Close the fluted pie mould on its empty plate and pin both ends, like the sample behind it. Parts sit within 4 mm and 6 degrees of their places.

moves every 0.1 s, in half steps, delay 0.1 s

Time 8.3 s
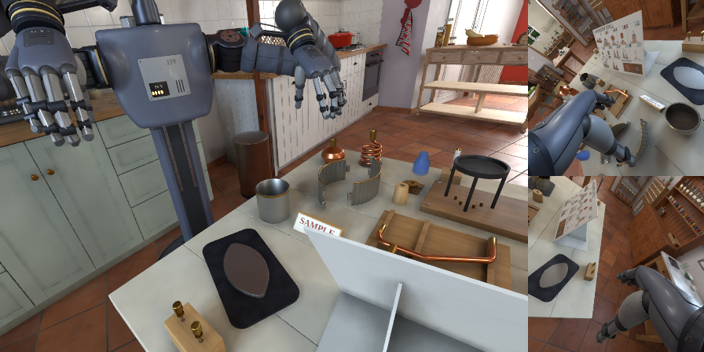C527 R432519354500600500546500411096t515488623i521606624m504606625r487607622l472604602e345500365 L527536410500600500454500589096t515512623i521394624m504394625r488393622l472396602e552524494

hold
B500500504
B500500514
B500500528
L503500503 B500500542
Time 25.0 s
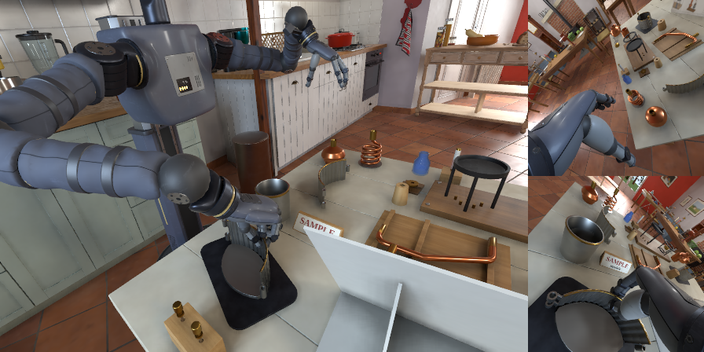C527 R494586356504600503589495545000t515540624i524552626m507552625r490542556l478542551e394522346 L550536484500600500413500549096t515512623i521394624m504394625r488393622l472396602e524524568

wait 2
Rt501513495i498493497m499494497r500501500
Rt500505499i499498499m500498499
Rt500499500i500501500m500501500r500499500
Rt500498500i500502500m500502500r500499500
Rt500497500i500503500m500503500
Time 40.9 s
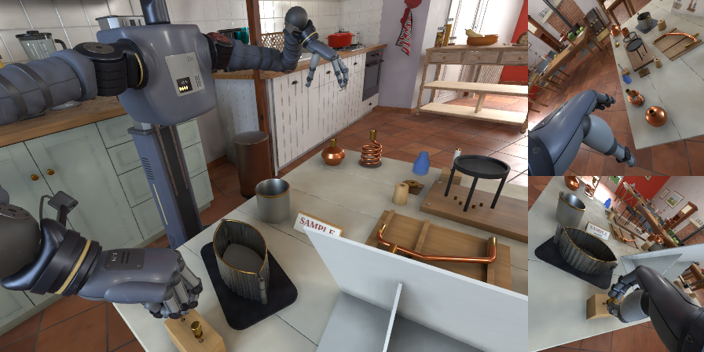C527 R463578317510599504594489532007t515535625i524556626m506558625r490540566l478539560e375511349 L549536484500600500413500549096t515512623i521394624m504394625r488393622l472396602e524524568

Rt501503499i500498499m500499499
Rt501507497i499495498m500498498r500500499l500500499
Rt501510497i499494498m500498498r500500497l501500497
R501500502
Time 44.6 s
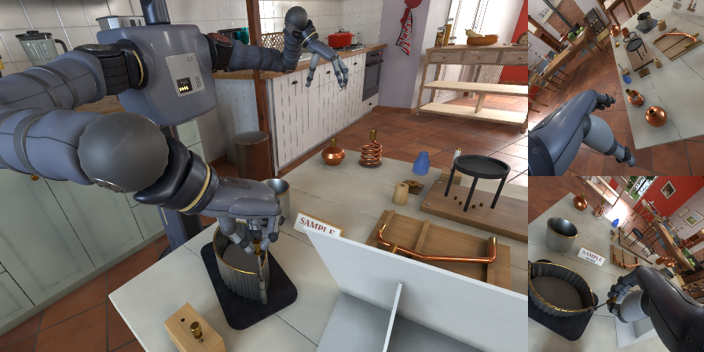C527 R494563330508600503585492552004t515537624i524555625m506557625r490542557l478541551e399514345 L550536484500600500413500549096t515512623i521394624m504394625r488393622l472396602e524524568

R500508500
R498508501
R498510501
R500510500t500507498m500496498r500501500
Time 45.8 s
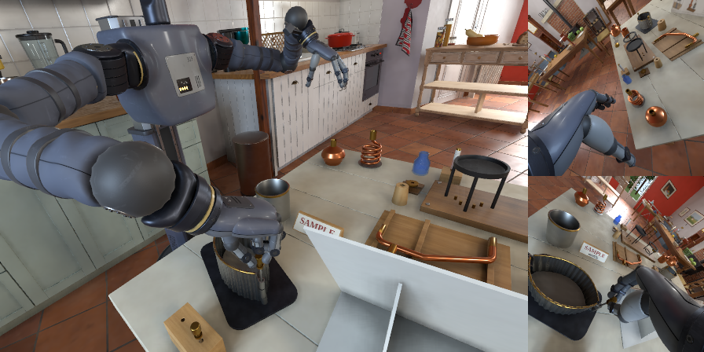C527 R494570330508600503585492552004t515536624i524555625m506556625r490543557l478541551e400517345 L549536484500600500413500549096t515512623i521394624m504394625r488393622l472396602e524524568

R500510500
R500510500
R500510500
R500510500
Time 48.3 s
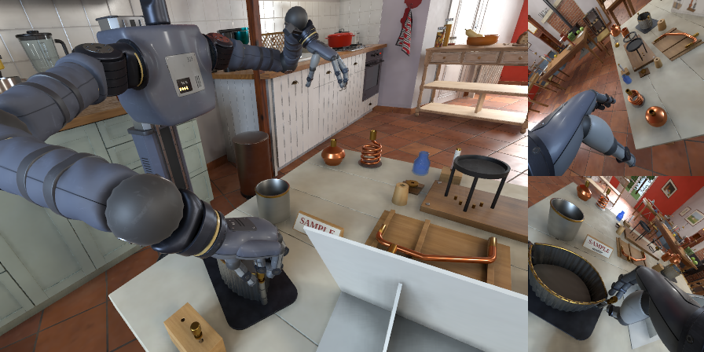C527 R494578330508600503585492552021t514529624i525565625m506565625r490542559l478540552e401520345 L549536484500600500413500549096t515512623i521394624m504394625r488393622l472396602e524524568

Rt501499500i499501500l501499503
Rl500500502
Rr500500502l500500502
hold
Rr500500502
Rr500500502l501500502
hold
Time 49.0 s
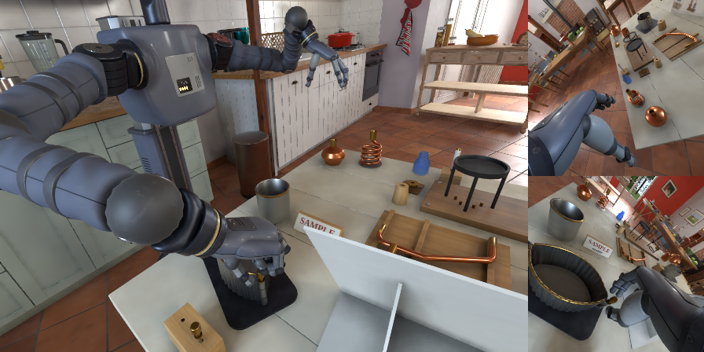C527 R494578330508600503585492552024t515528624i524566625m506566625r490541564l479539558e401520345 L549536484500600500413500549096t515512623i521394624m504394625r488393622l472396602e524524568

R498486501r500500502e496488499
R497458499r500499501l500500501e493480498
R487440485499504498500e482472496
R467436465500508500500r500499501e473472496
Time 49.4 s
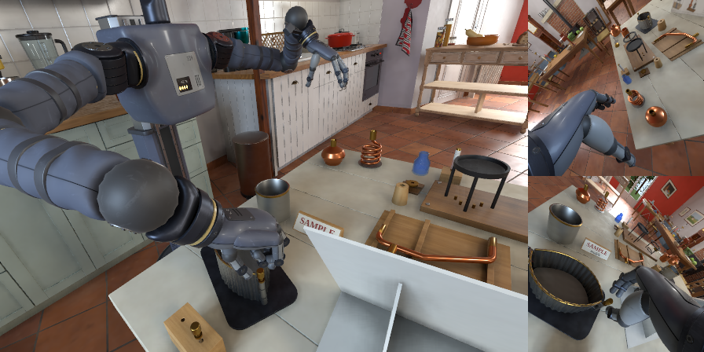C527 R493570328509600502586491551023t515528624i524566625m506566625r490541565l479539559e399516345 L550536484500600500413500549096t515512623i521394624m504394625r488393622l472396602e524524568

R449444448502512499500
R438458436502514499500
R434478436502514499500
R435496439504514499500
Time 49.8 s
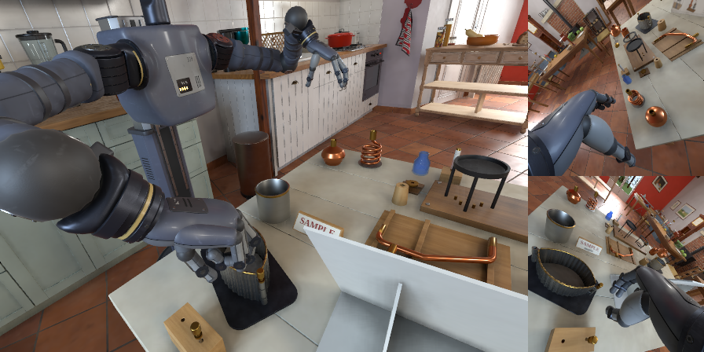C527 R480561315510599503590490542023t515528624i524566625m506566625r490540566l479539559e390512345 L549536484500600500413500549096t515512623i521394624m504394625r488393622l472396602e524525568

R447516455503512501500
R470532474502508499500
R487532487500504500500
hold
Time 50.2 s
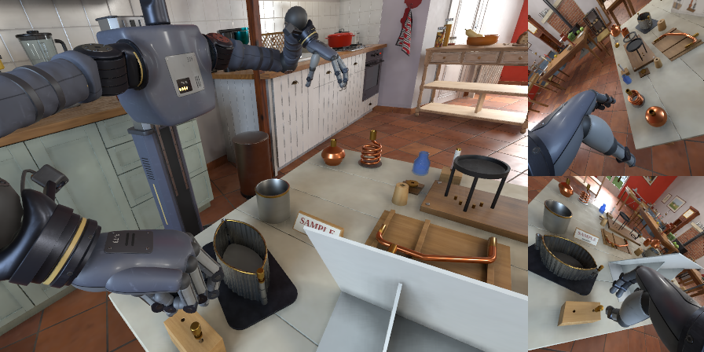C527 R472566308510599504593489535023t515528624i524566625m506566625r490540566l479539559e387513346 L549536484500600500413500549096t515512623i521394624m504394625r488393622l472396602e524525568

R500504500
R499500503
hold
R500500500
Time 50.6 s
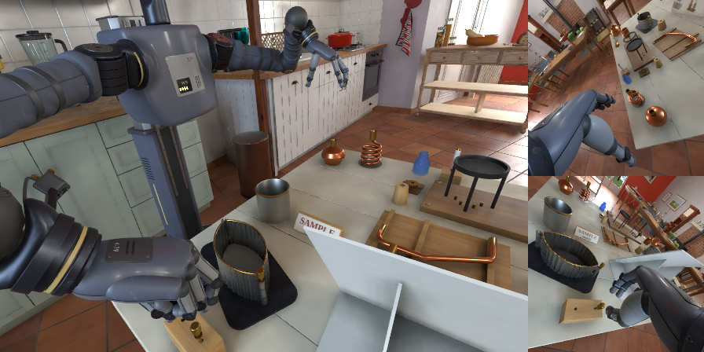C527 R472567309510599504593490536023t515528624i524566625m506566625r490540566l479539559e387514346 L549536484500600500413500549096t515512623i521394624m504394625r488393622l472396602e524525568

R500512500
R498534501
R498550501
R500550500
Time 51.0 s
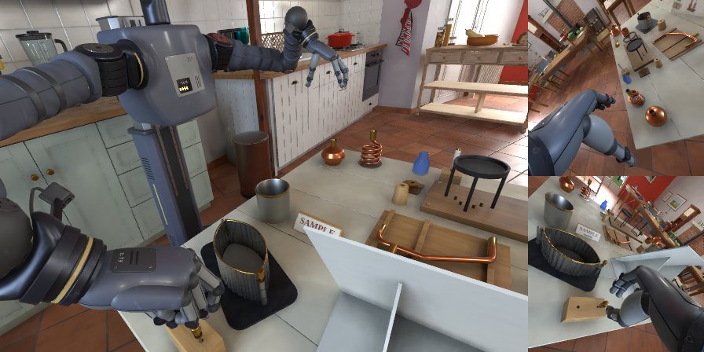C527 R472573309510599504593490536023t515528624i524566625m506566625r490540566l479539559e388516346 L549536484500600500413500549096t515512623i521394624m504394625r488393622l472396602e524525568

R500536500500502500500
R500516500
hold
hold
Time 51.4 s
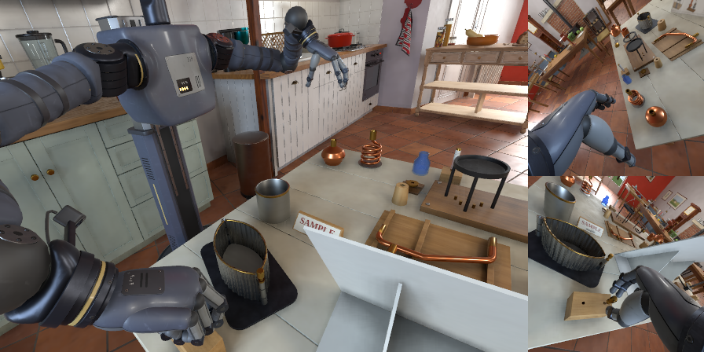C527 R472578309510599504593490535023t515528624i524566625m506566625r490540566l479539559e388517346 L549536484500600500413500549096t515512623i521394624m504394625r488393622l472396602e524525568

R500500500
Rt500505500i500495500m500496501
hold
Rt500505500i500495500m500495500
Rt500505500i500495500m500494500
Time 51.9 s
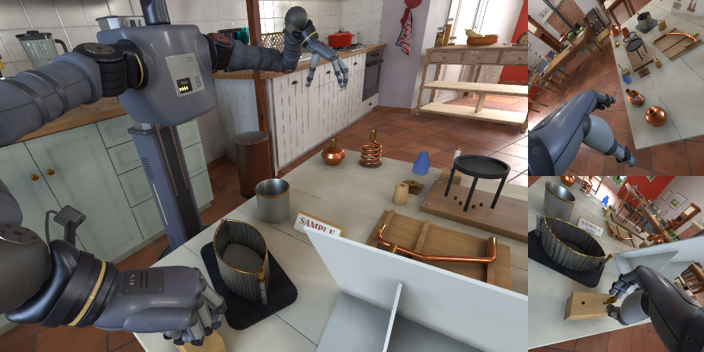C527 R472578309510599504593490535014t515532624i524561625m506562626r490540566l479539559e388517346 L549536484500600500413500549096t515512623i521394624m504394625r488393622l472396602e524525568

Rt500504500i500495500m500494500
Rt500504500i500494500m500495500
Rt500505500i500494500m500494500
Rt500502499i500498499m500498499
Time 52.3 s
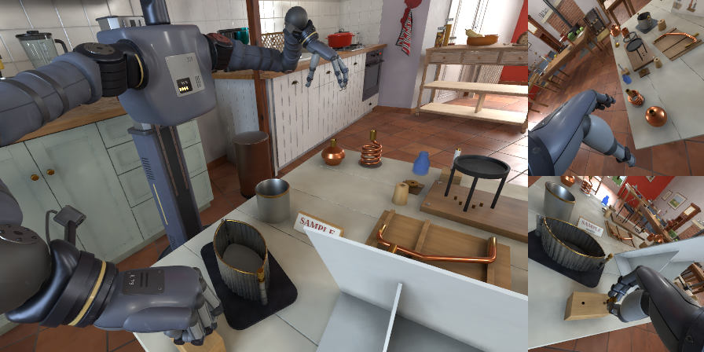C527 R472578309510599504593490535006t515535625i524556626m506557626r490540566l479539559e388517346 L549536484500600500413500549096t515512623i521394624m504394625r488393622l472396602e524525568

Rt500507497i499498498m500497497r500500499l500501499
Rt501512496i498496498m500496497r500500497l501500497
Rt501512496m500495497l501500497
Ri499495498r500500497l501500497
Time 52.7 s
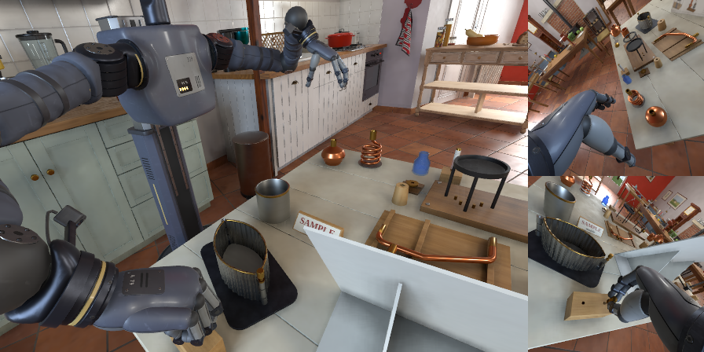C527 R472578309510599504593490535004t516537624i524557626m506556625r490540564l479539557e388517346 L549536484500600500413500549096t515512623i521394624m504394625r488393622l472396602e524525568

Rt501510497i499494498r500500497l500500497
Rr500500497
Rr500500497l500500498
R500482500r500500497l500501498
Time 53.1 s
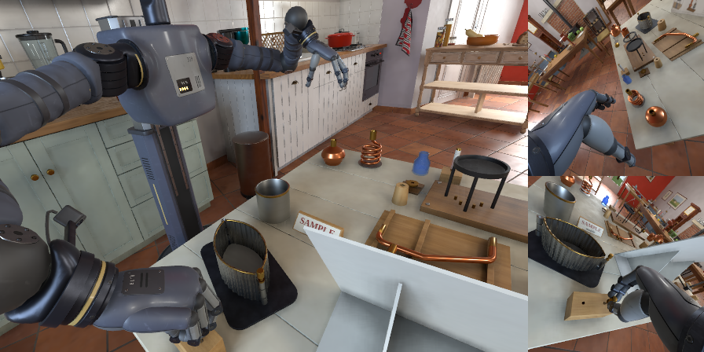C527 R472578309510599504593490535004t516537624i524556625m507556625r491540560l479539554e388517346 L549536484500600500413500549096t515512623i521394624m504394625r488393622l472396602e524525568

R500452500
R500426506500496500500r499501498l500501498e489472499
R500410519500488500500e491468499
R500416544500478500500
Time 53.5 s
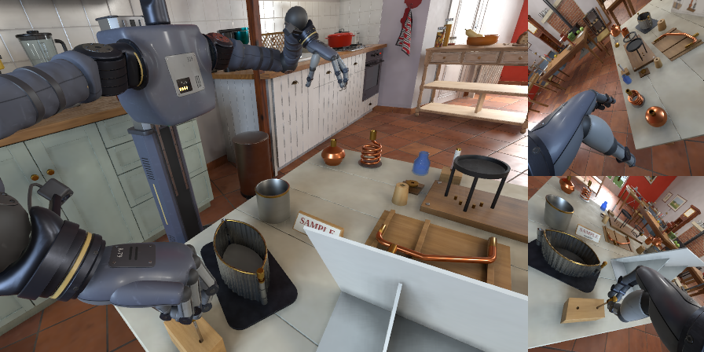C527 R472564310510599504592490539004t516537624i524556625m507556625r490541558l479540552e386512346 L549536484500600500413500549096t515512623i521394624m504394625r488393622l472396602e524524568

R500438574500470500500m499495498r500501499l500501499
R500458593502468499500
R500472601502468499500
R501482603500468500500r500501499l500501500
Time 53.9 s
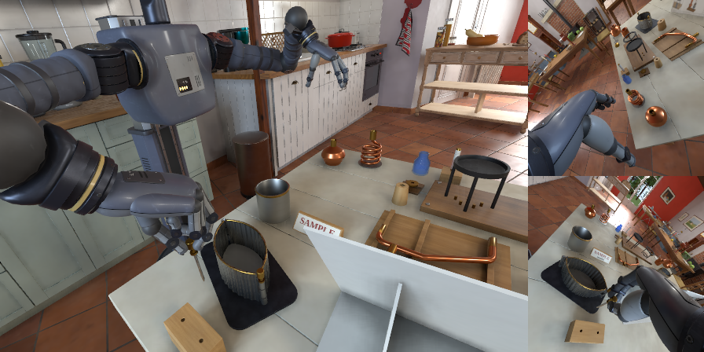C527 R472553329509599506580489559004t516537624i524556626m506556625r490541557l478541551e381510347 L549536484500600500413500549096t515512623i521394624m504394625r488393622l472396602e524524568

R502490605501468502500
R502494607503470501500
R502498607502470499500
R501506603502470499500
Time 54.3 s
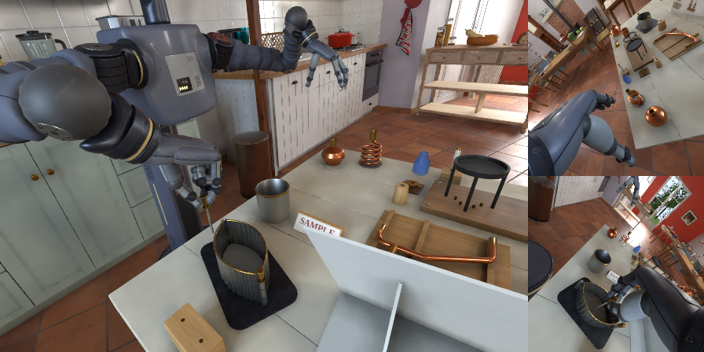C527 R472552353507600507564490576004t516537624i524556626m506556625r490542556l478542551e380509347 L550536484500600500413500549096t515512623i521394624m504394625r488393622l472396602e524524568

R502514599502470499500
R502524580502472499500e513502496
R501532552500478500500
R501528529500486500500
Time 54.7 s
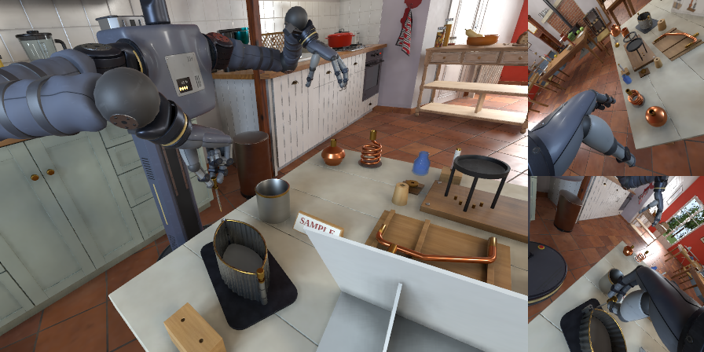C527 R472556370505599509547490587004t516537624i524556626m506556625r490542556l478542551e383510346 L550536484500600500413500549096t515512623i521394624m504394625r488393622l472396602e524524568

hold
R498504501502498499500
hold
hold
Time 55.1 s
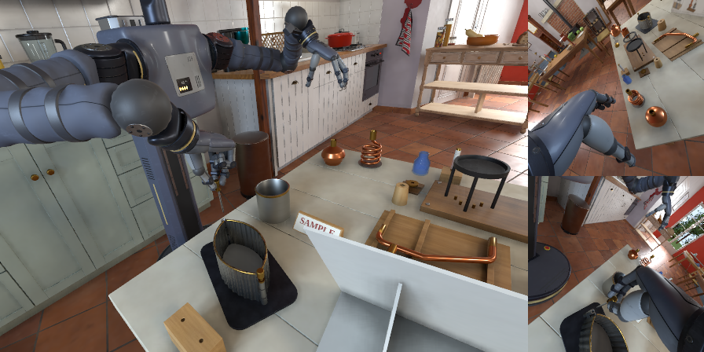C527 R472558372505599510545489589004t516537624i524556626m506556625r490542556l478542551e384511346 L549536484500600500413500549096t515512623i521394624m504394625r488393622l472396602e524524568

R500498500
hold
Rt500510497m500496499r500501500
R500500500
R499504498498500501500
R497508499497500503500
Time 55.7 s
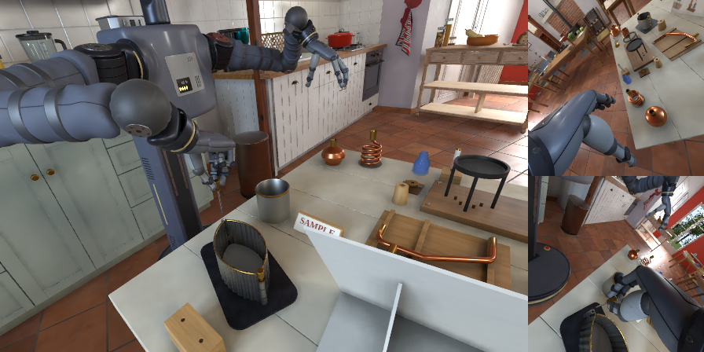C527 R472559371505599509545490589004t515537624i524556626m506556626r490543556l478542551e384511346 L549536484500600500413500549096t515512623i521394624m504394625r488393622l472396602e524524568

R497510499
R497510499496500501500
R499510498
R500510500498500501500
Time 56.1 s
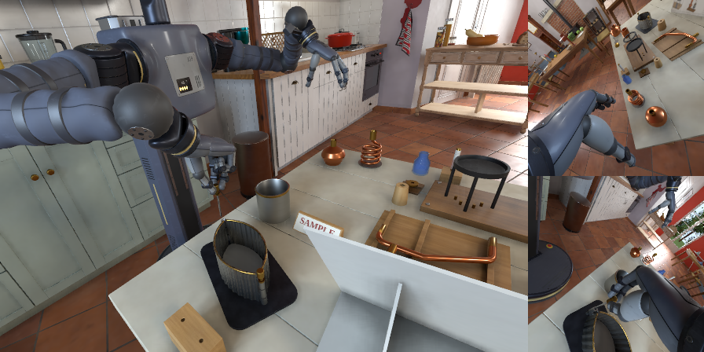C527 R471561371504600507545492589004t515537624i524556626m506556626r490543556l478542551e384511346 L549536484500600500413500549096t515512623i521394624m504394625r488393622l472396602e524524568

R502510499
R503508501
R503508501
R503510501
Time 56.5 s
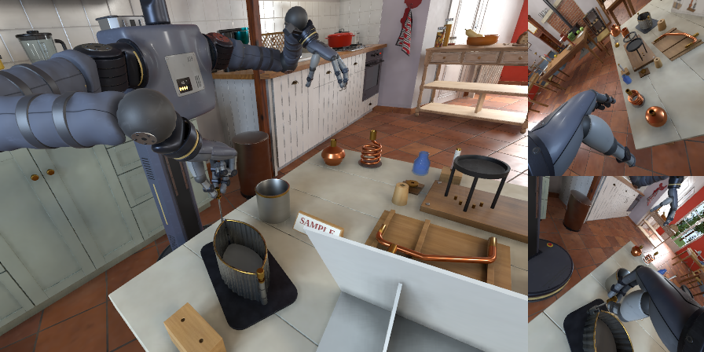C527 R472563371503600506545493589004t515537624i524556626m506556626r490543556l478542551e384512346 L549536484500600500413500549096t515512623i521394624m504394625r488393622l472396602e524524568

R500510500
R500510500
R500510500
R501510502
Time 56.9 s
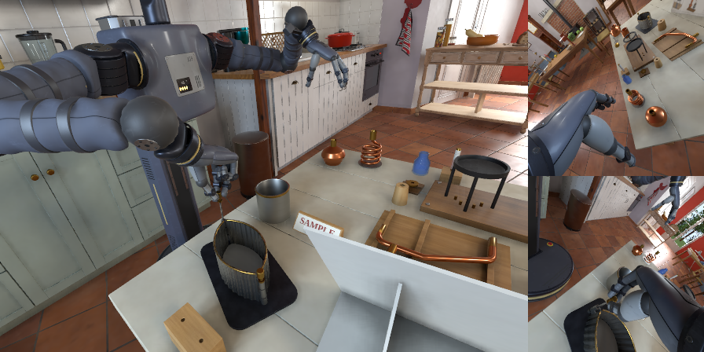C527 R472565371503600506545493589004t515537624i524556626m506556626r490543556l478542551e385513346 L549536484500600500413500549096t515512623i521394624m504394625r488393622l472396602e524524568

R500510500
R500510500
R500510500
R500510500
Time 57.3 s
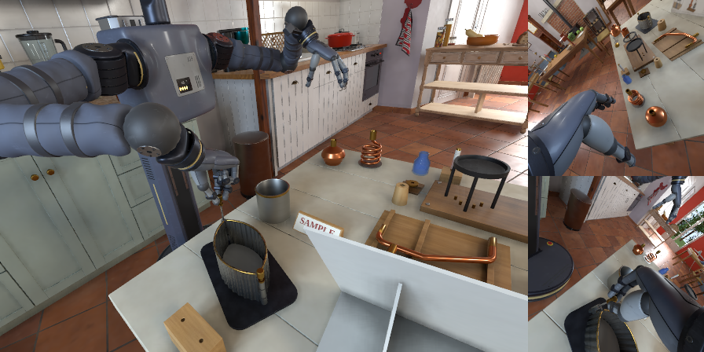C527 R472568371503600506545493589004t515537624i524556626m506556626r490543556l478542551e385513346 L549536484500600500413500549096t515512623i521394624m504394625r488393622l472396602e524524568

R500510500
R500510500
R500510500
R501512502
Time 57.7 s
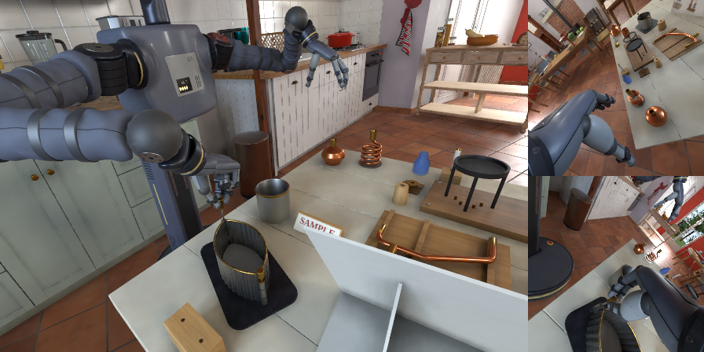C527 R472570371503600506545493589004t515537624i524556626m506556626r490543556l478542551e385514346 L549536484500600500413500549096t515512623i521394624m504394625r488393622l472396602e524524568

R499512503
R498510501
R500510500
R500510500
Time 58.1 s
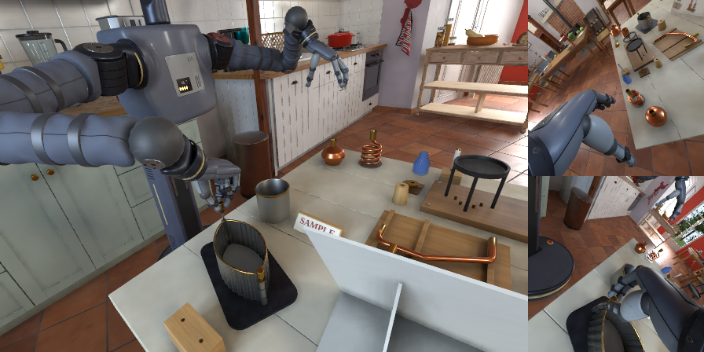C527 R472573371503600506545493589004t515537624i524556626m506556626r490543556l478542551e386515346 L549536484500600500413500549096t515512623i521394624m504394625r488393622l472396602e524524568

R500510500
R500510500
R500510500
R500510500
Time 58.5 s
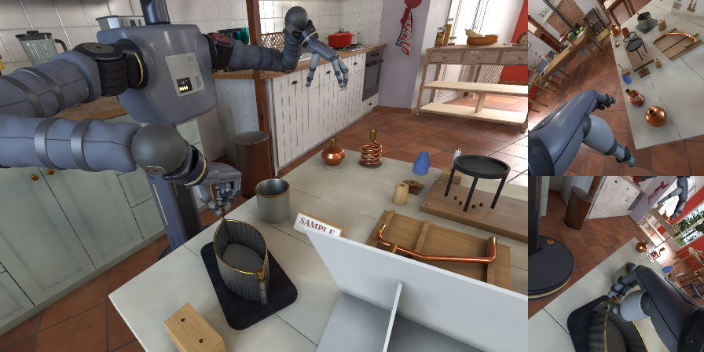C527 R472575371503600506545493589004t515537624i524556626m506556626r490543556l478542551e386515346 L549536484500600500413500549096t515512623i521394624m504394625r488393622l472396602e524524568

R500510500
R500510500
R501510502
R501508502
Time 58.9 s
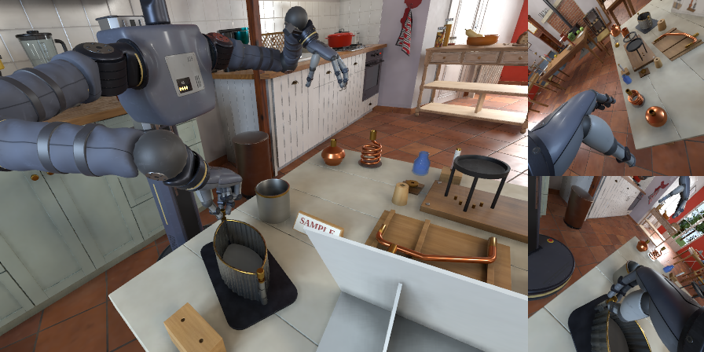C527 R472577371503600506545493589004t515537624i524556626m506556626r490543556l478542551e386516346 L549536484500600500413500549096t515512623i521394624m504394625r488393622l472396602e524524568

R500504500
Ri498493497
hold
R500502500
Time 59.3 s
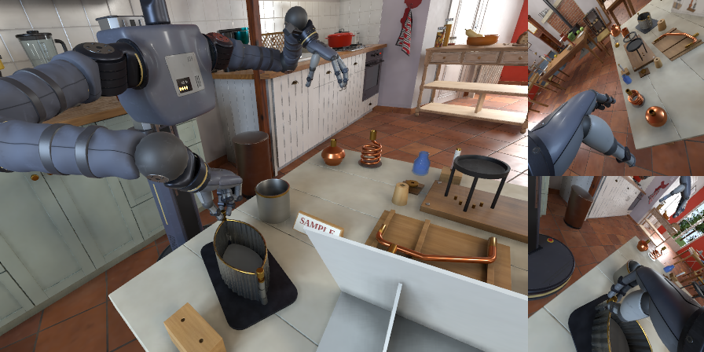C527 R472578371503600506545493589004t515537624i523556625m506556626r490543556l478542551e386516346 L549536484500600500413500549096t515512623i521394624m504394625r488393622l472396602e524524568

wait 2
Rt500505498i500497499m500498499
Rt501500500i501500500m500499500
Rt500499500i500502500m500502500
Rt500497500i500503500m500503500
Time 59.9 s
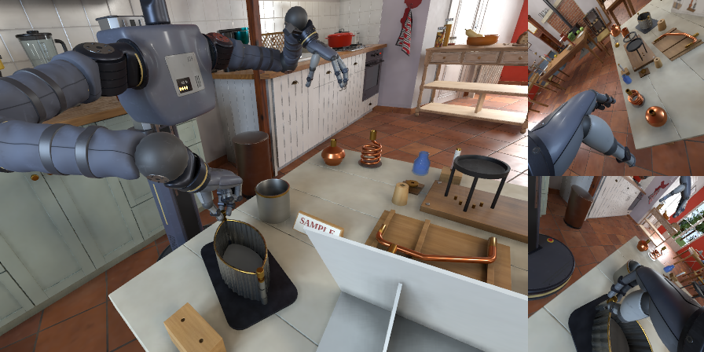C527 R472578371503600506545493589005t515536624i524557625m506556626r490543556l478542551e386516346 L549536484500600500413500549096t515512623i521394624m504394625r488393622l472396602e524524568

Rt500496500i500504500m500504500
Rt500492500i500508500m500509500r500499502l500499501
Rt500490500r500498504l501498505
Rt500490500r500499503l500499503
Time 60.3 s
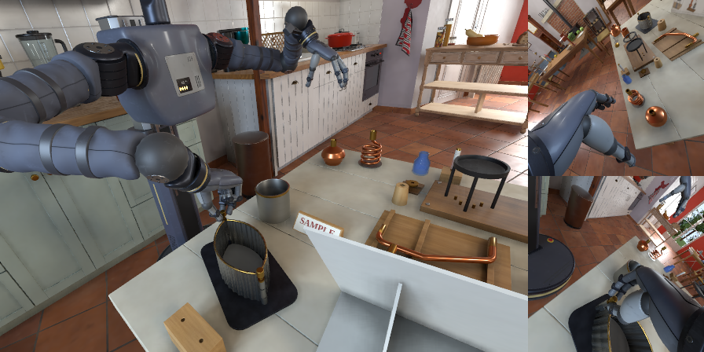C527 R472578371503600506545493589017t515531624i524563625m506563626r490542557l478541552e386516346 L549536484500600500413500549096t515512623i521394624m504394625r488393622l472396602e524524568

Rt500497500r500499506l501499505
Rt500501500l501499504
Rr500499505
Rr500500502l500500502
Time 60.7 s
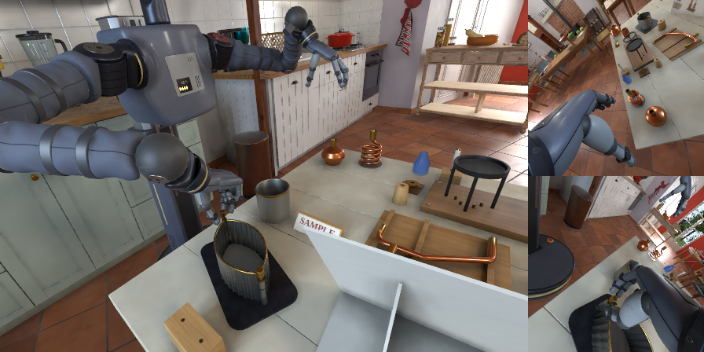C527 R472578371503600506545493589025t515526624i524566625m506567626r490541564l479539558e386516346 L549536484500600500413500549096t515512623i521394624m504394625r488393622l472396602e524524568

Rr500500502l500500501
hold
hold
R498476501t500491500i500509500m501509500
R499448503t500489500i500512500m501511500
